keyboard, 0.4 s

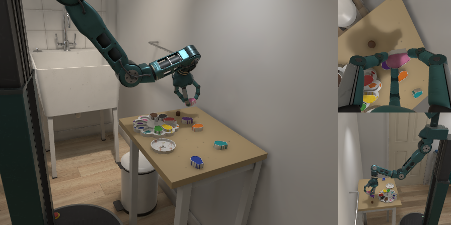R 121 448 1160, 32 93 17, 79 -16 -60, 42, tips 0 -24 152, 33 19 152, -22 13 153. Base. Camera 1344, 3 41 91, 100 -7 0

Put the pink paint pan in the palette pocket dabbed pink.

> a87 f2 s22 i10 e27 j7 x15
